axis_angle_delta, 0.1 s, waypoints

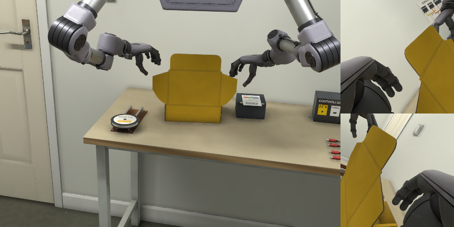R 251 -181 189, 17 35 -92, 55 74 38, 49, tips 15 15 125, 23 79 126, 5 79 125, -14 80 122, -35 80 109. L 230 172 232, 32 -37 -87, -59 64 -49, 50, tips 15 -15 125, 23 -79 125, 5 -79 125, -14 -80 122, -35 -80 110. Base. Camera -1486 42 777, 92 3 -40, 4 -100 3

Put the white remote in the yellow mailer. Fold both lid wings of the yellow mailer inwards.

right position: -1.7 0.4 4.0; rotation: 0.27 -0.67 -0.70 9.8; gripper: 4.9; thumb: 0.0 0.0 0.0; index: 0.0 0.0 0.0; middle: 0.0 0.0 0.0; ring: 0.0 0.1 0.0; little: 0.0 0.0 0.0
left position: 0.0 0.0 -0.1; rotation: -0.42 -0.52 -0.75 0.1; gripper: 5.0; thumb: 0.0 0.0 0.0; index: 0.0 0.0 0.0; middle: 0.0 0.0 0.0; ring: 0.0 0.0 0.0; little: 0.0 0.0 0.0
base: 0.0 0.0 0.0
